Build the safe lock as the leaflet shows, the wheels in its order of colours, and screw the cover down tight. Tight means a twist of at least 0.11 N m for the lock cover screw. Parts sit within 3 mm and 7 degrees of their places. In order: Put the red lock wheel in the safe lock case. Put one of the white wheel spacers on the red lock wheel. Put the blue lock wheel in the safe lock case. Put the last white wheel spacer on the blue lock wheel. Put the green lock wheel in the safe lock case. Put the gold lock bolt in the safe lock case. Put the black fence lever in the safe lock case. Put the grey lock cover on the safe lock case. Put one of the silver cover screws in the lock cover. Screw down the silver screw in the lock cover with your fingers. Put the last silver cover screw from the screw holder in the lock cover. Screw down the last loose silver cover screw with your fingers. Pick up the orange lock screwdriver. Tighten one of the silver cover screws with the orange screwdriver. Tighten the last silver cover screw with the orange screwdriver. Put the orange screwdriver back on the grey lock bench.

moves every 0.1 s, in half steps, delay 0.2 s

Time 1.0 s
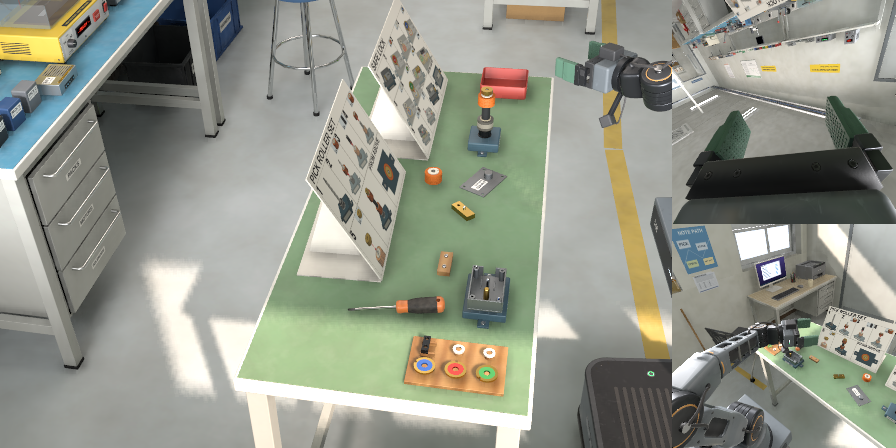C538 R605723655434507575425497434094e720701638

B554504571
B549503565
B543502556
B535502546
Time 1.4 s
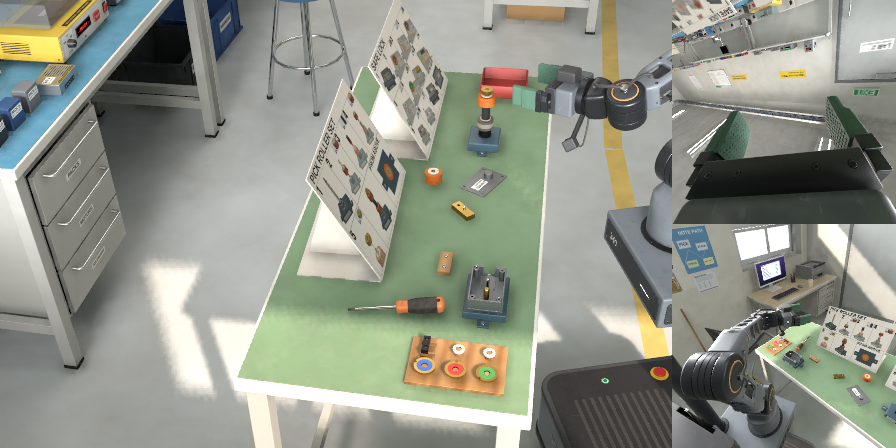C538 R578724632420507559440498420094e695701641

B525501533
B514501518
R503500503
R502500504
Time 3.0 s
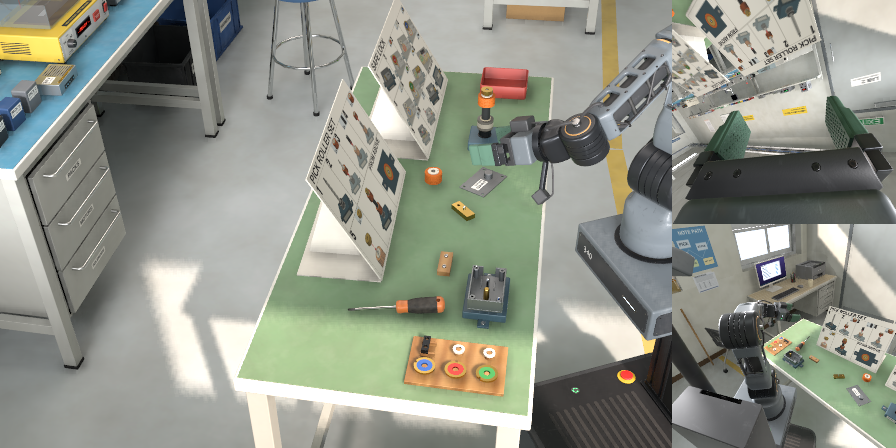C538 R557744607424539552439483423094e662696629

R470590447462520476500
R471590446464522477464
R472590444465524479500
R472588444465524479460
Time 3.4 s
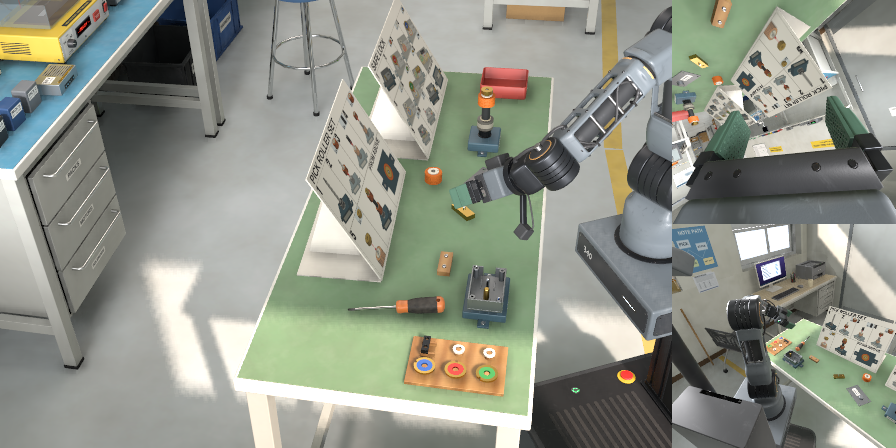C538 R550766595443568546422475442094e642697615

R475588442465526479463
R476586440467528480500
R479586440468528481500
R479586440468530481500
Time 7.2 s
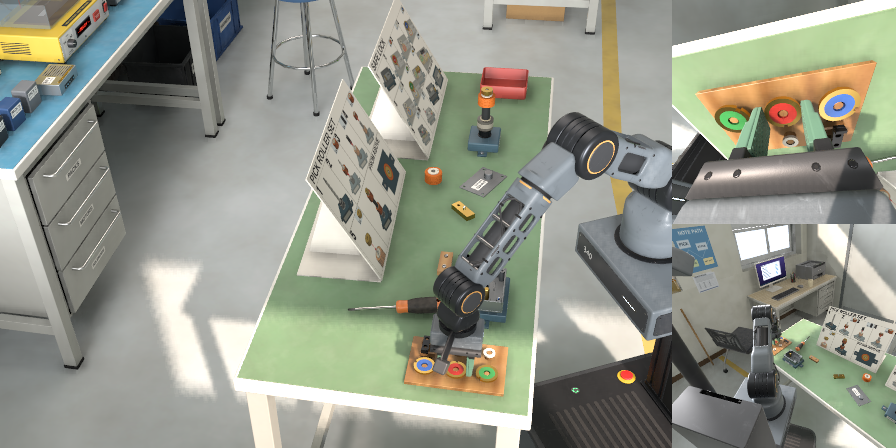C538 R540830551499600500402500522041e598730587

R503446508
R511438524
R523450554
R536474582
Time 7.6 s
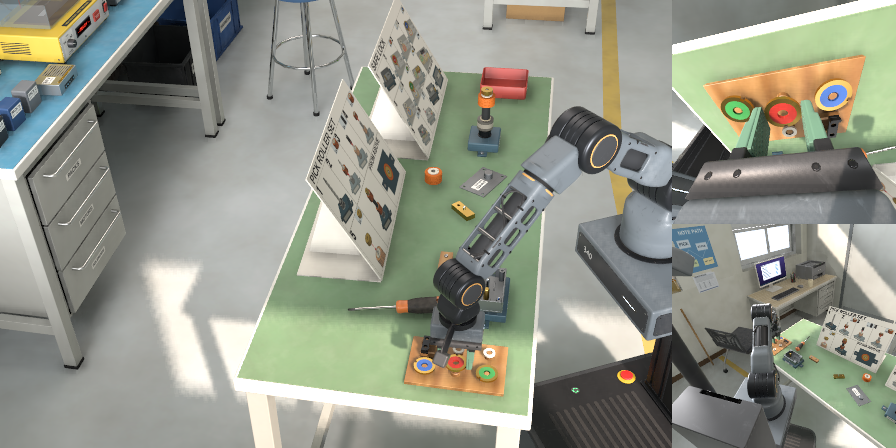C538 R540822552499600500402499522041e601724590

R543492595
R545498596501502499500
R545500599
R544500597
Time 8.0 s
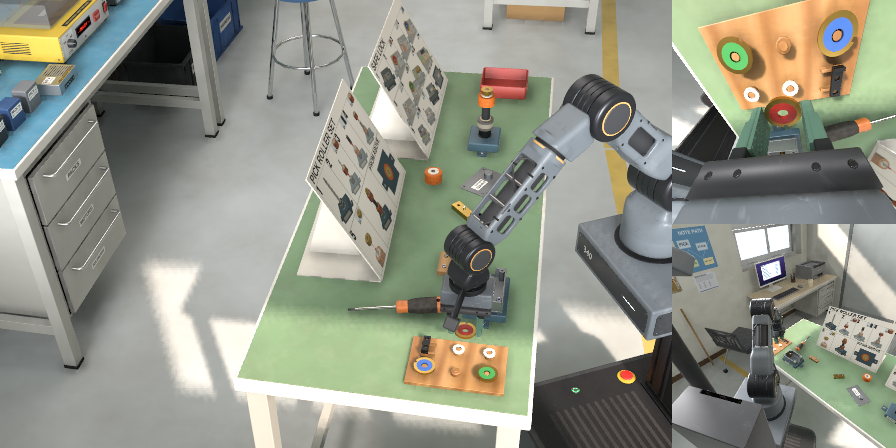C538 R547817566499600499402499522041e607715597

R543500595
R540502586
R531506567
R519510545501502499500
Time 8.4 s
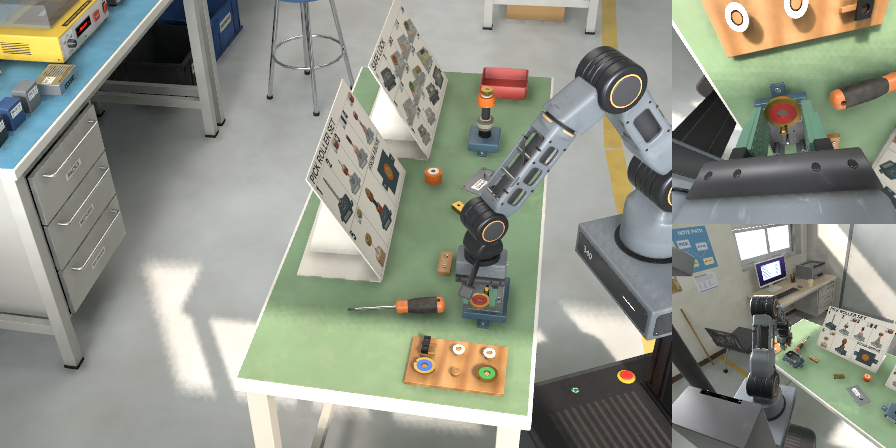C538 R556817587499600500403499523041e613708607

R508508521
R502502507500500500500
R500500500
hold
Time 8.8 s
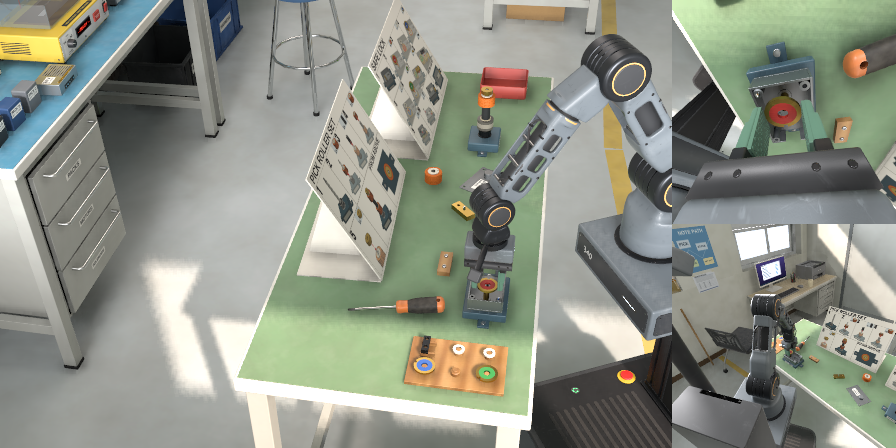C538 R561818597500600500403500524041e616706612

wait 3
R499508501
R497518503499498499500
R497518503
R499514501
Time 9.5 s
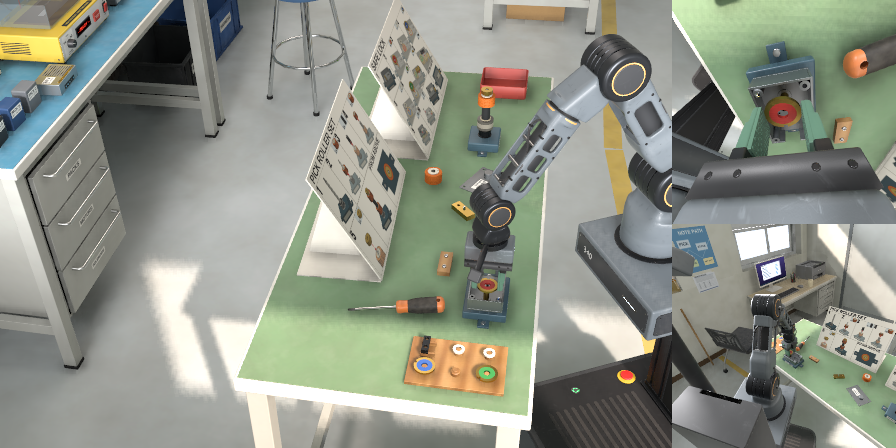C538 R561819597500600500403500523041e615706612

R500516500
R500522500
R500524500
R501522499
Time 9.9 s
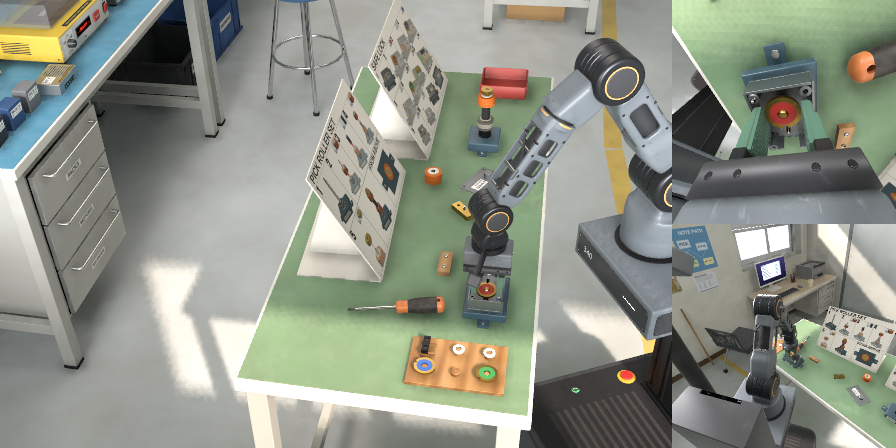C538 R561823598500600499403500522041e612707611

R501514499
hold
hold
R500500500500500500514
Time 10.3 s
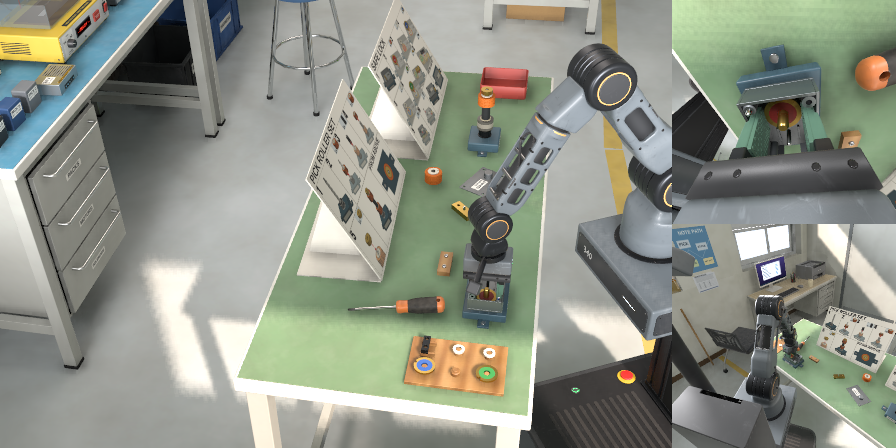C538 R561827598500600499403500523041e610709610

R500500500500500500504
hold
hold
hold
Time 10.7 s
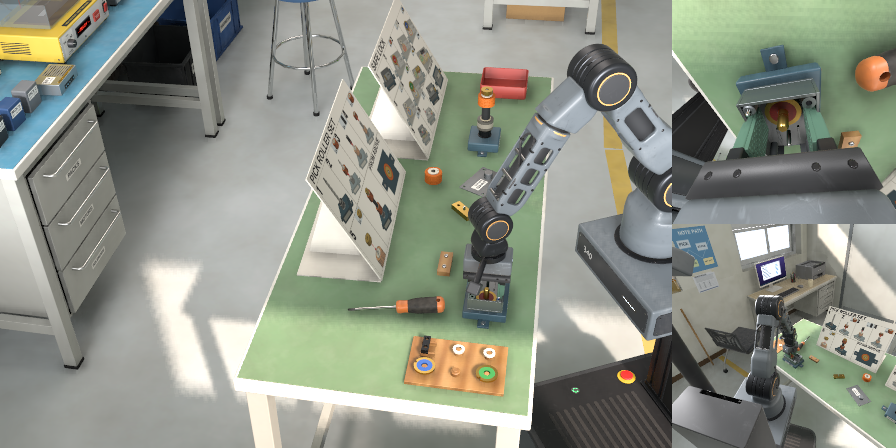C538 R561827598500600500403500522045e609709610

hold
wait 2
R500488500
R499474499
R500466500
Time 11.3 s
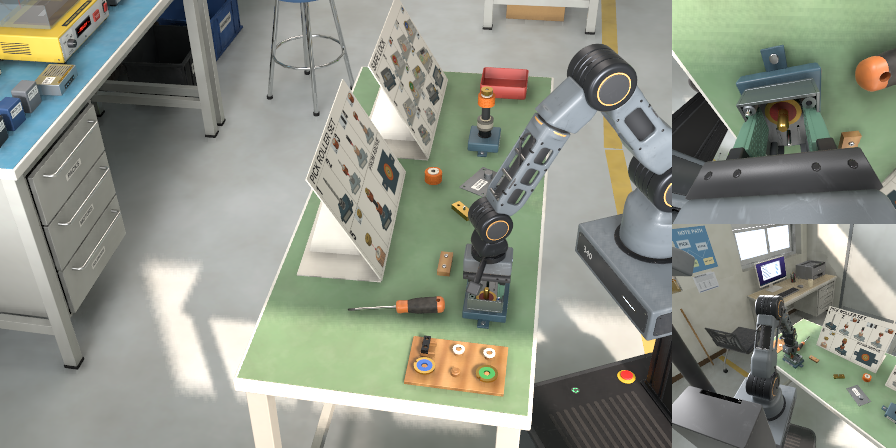C538 R561827598500600500403500522045e609709610

R498468496500500500503
R488470481500496500503
R477472460500494500493
R465484435500490500500
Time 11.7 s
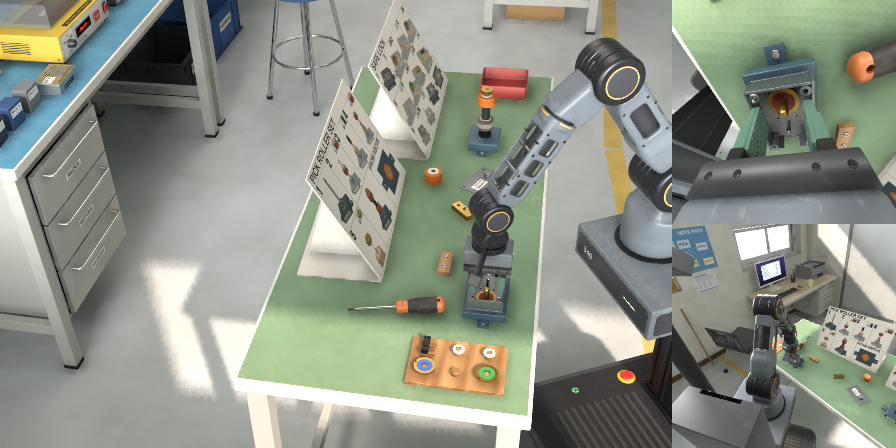C538 R561821598500600499403500522045e614707611

R454496414500484500486
R448500403500482500500
R448502403500482500491
R454516417500484500500
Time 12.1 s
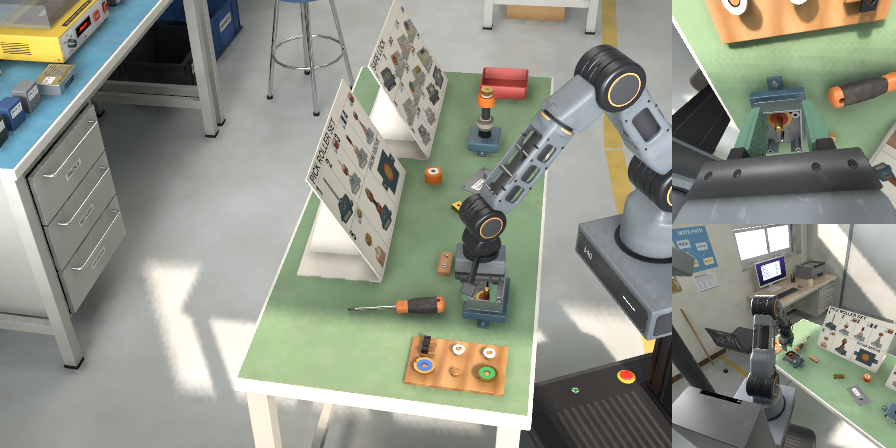C538 R554817585500600500401500515039e611709606

R460530428500486500500
R476538456
R489536482
R497524497
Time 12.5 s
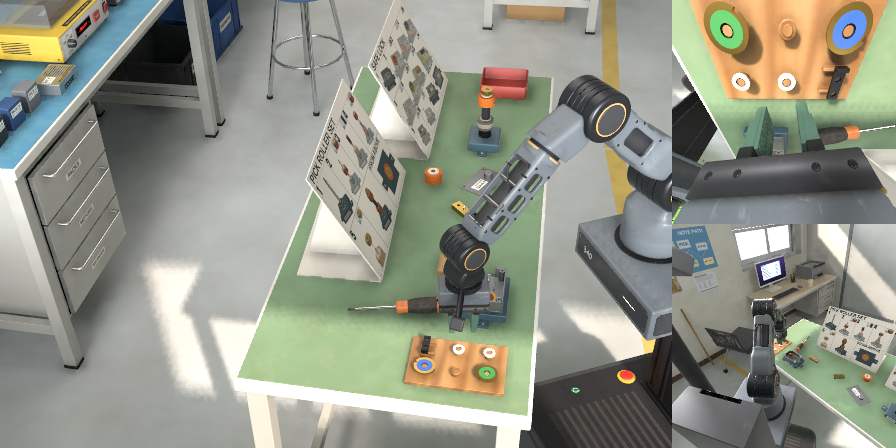C538 R544820566501600501400501503030e603719596

hold
hold
hold
R500500500
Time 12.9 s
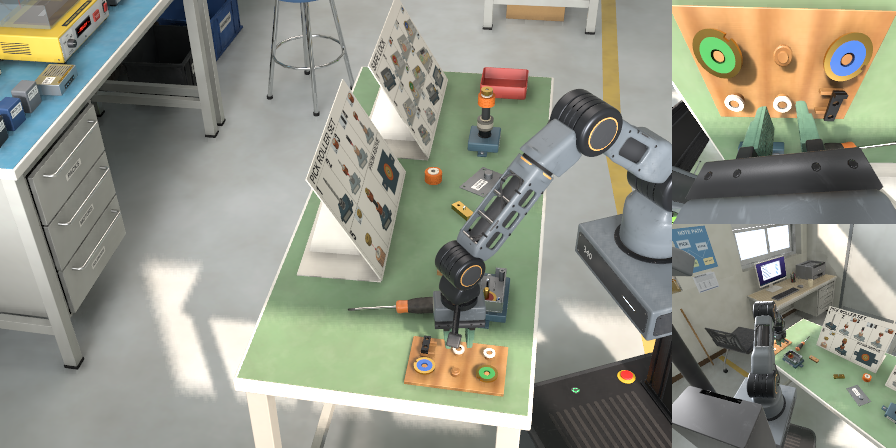C538 R542825564500600500400500502030e600722594

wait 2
R500510500
R501520501
R501522501
R500516500
R500510500
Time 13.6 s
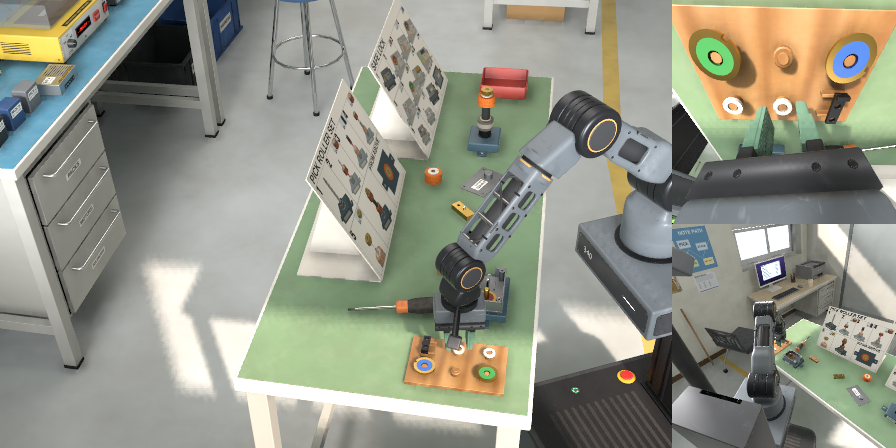C538 R542828564500600500400500502030e600723593

hold
hold
R500500500499500501483
hold
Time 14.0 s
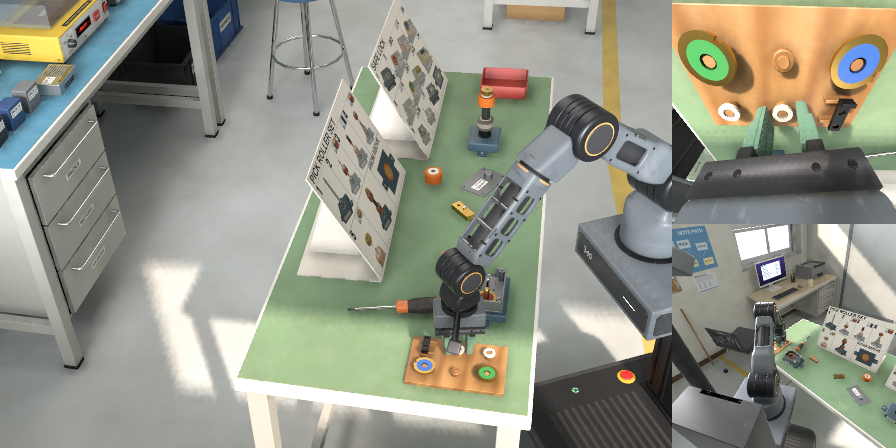C538 R542830564500600500400500502030e599725593

hold
hold
hold
hold
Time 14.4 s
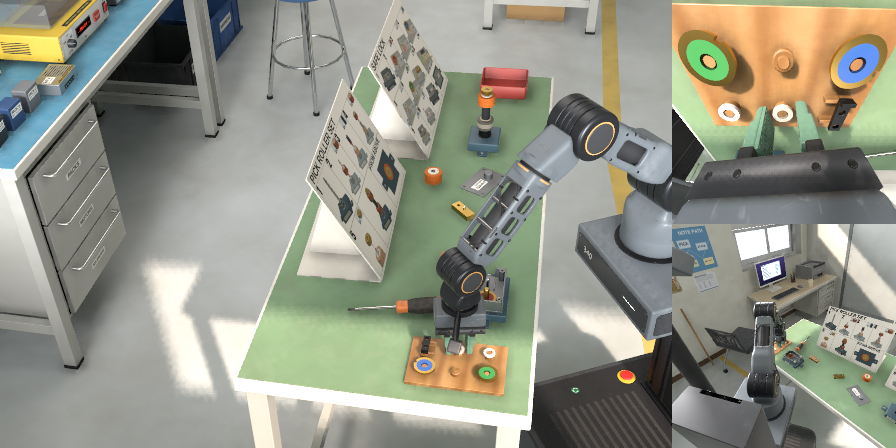C538 R542830564500600500400500502022e599724593

hold
hold
R500486500
R501468501
R506448508
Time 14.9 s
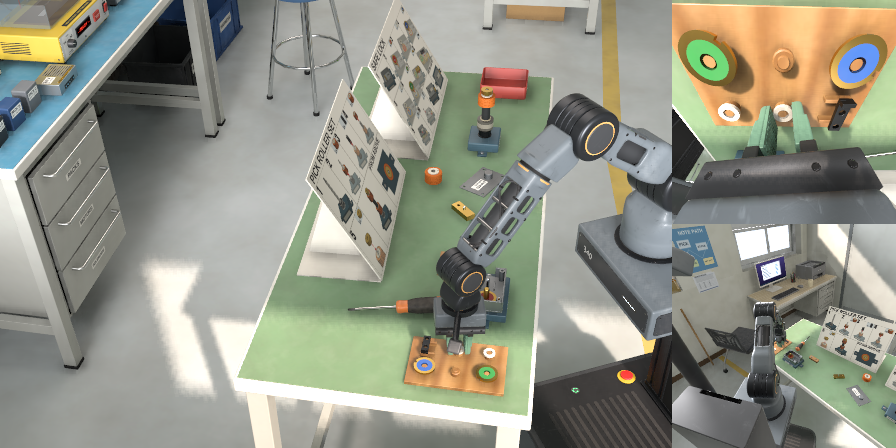C538 R542830564500600500400500502022e599724593

R511438521
R525452550501508499500
R540476578501516499500
R547492590500518500500
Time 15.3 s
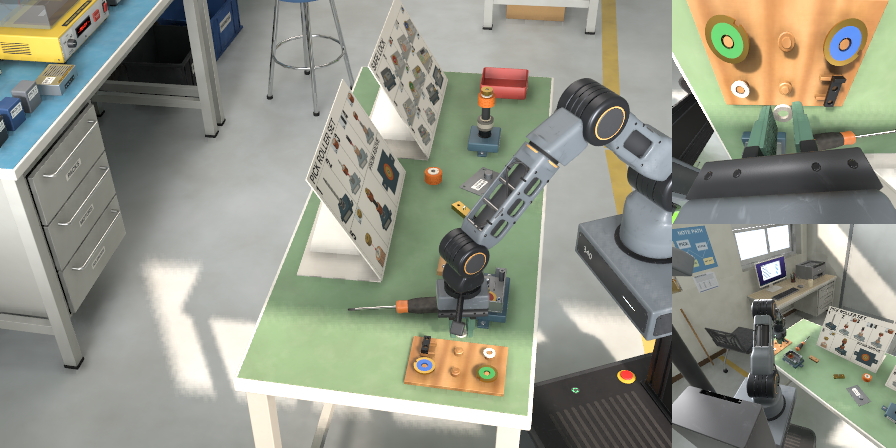C538 R544819567499600499400499503022e603718596

R549498591500516500500
R549502589501516499500
R544504582501516499500
R534510561501512499500
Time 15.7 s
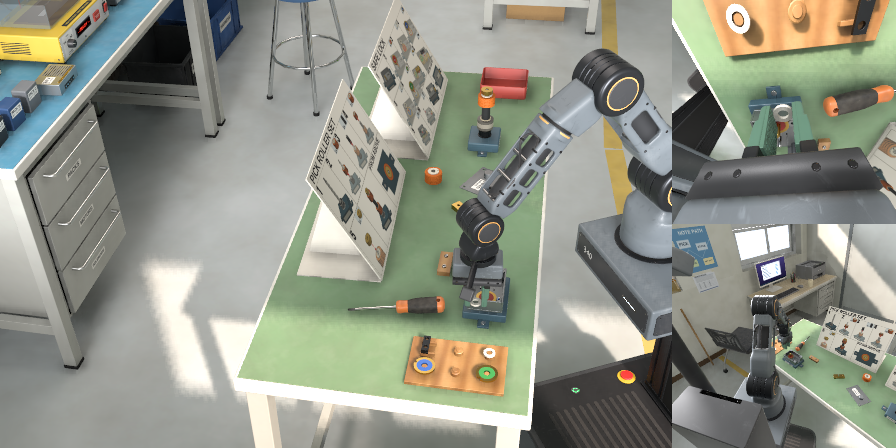C538 R554817586499600499401499515022e611709606

R520516537500506500500
R508512518
R503504506
hold
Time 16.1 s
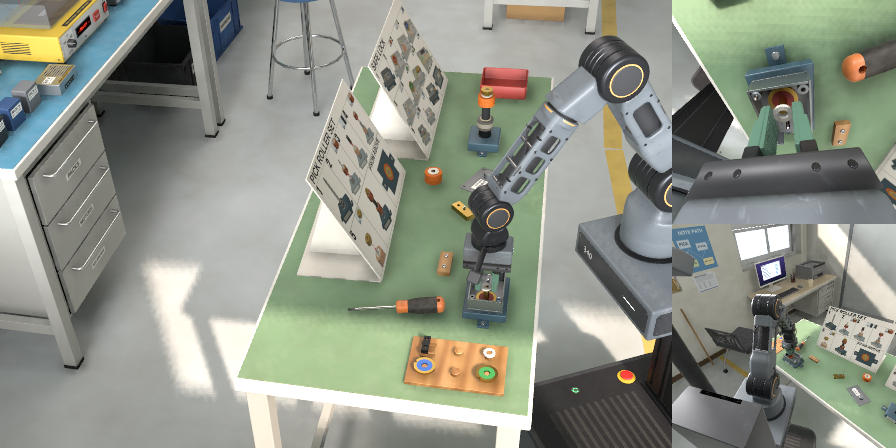C538 R561820597500600500403500522022e615706611

hold
hold
hold
hold
R500506503
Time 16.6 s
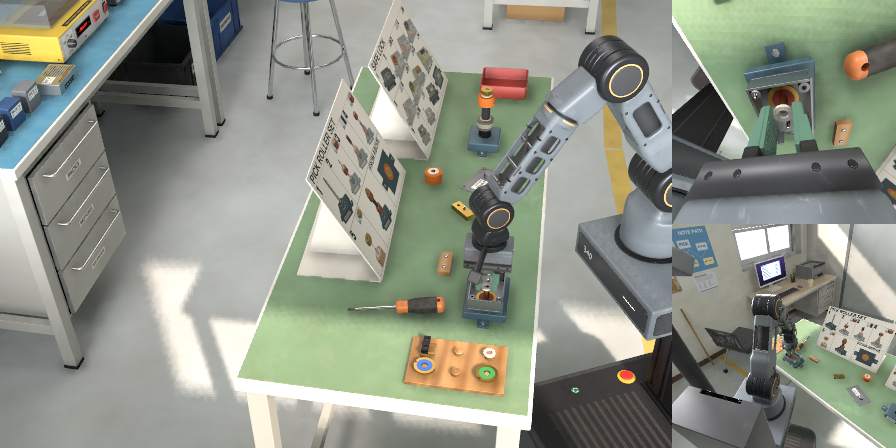C538 R561820598500600500403500522022e615706612

R500514503
R501520501
R501522501
R500524500
R500526500
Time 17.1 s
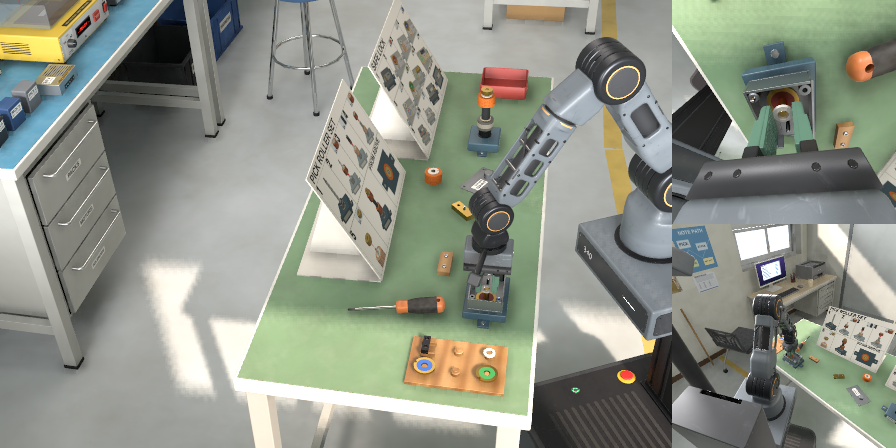C538 R561822598500600500403500522022e613707611

R500518500
hold
hold
R500500500501500499515
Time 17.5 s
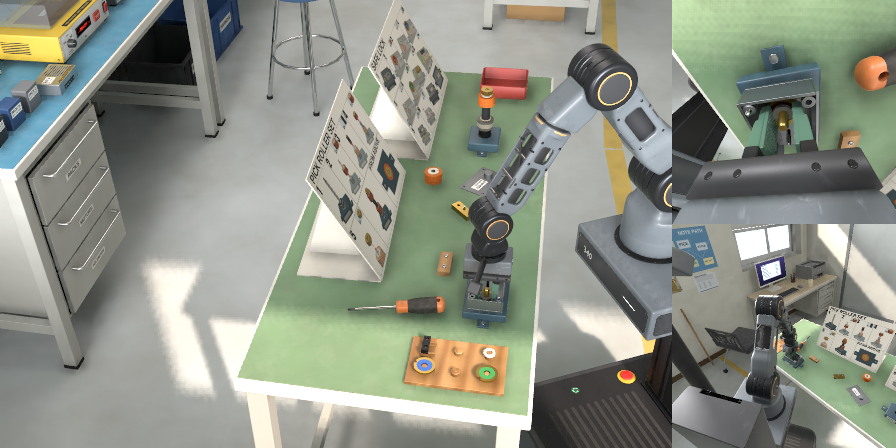C538 R561827598500600500403500522022e610709610

R500500500501500499505
hold
hold
R500500500
